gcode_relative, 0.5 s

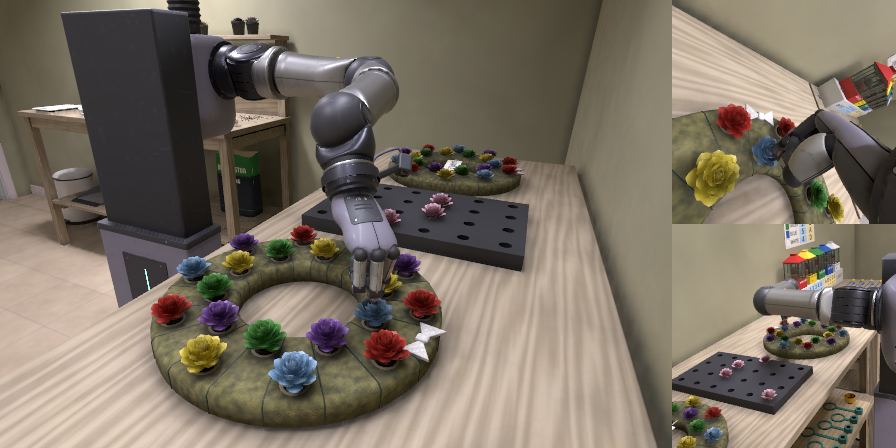R -332 -577 928, -1 0 -100, -77 -64 1, 0, tips 18 37 68, 15 38 104, 5 36 63, -8 33 55. Base. Camera -698 -695 1177, 84 38 -39, 41 -91 1

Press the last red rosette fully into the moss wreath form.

G91 G1 X-47.8 Y-27.6 Z12.9 A-0.2 B-0.2 C-1.6 S0.0
M100 (index) -0.1 -1.4 -0.9
